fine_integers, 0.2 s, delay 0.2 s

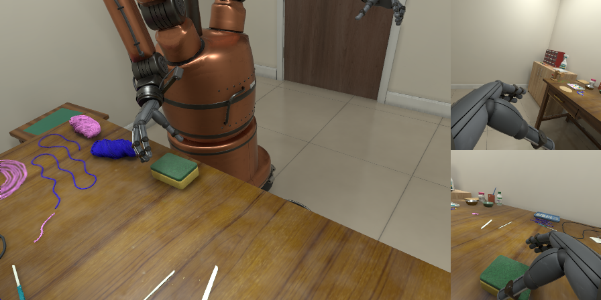R 369 -534 826, 69 -7 -72, 5 -99 15, 81, tips 13 -11 103, 18 89 104, 3 90 105, -11 90 102. L 602 70 973, 8 -88 -46, -99 -4 -10, 81, tips 13 10 103, 18 -89 104, 3 -89 105, -11 -90 102. Camera 887 -903 1241, -55 60 -58, 78 62 -9
36883,-53378,82569,28026,1594,11151,8060,1263,-1054,10323,1786,8918,10392,332,8967,10527,-1053,8990,10218,60227,7010,97260,15655,-16048,10550,8060,1259,1026,10333,1776,-8897,10428,332,-8946,10526,-1057,-9014,10208

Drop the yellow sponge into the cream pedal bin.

38449,-53710,78085,28018,1631,11036,8060,1266,-718,10433,1785,8602,10510,332,8633,10525,-1053,8790,10218,60257,7009,97236,15655,-16047,10549,8060,1259,1026,10333,1776,-8897,10428,332,-8946,10527,-1057,-9014,10208
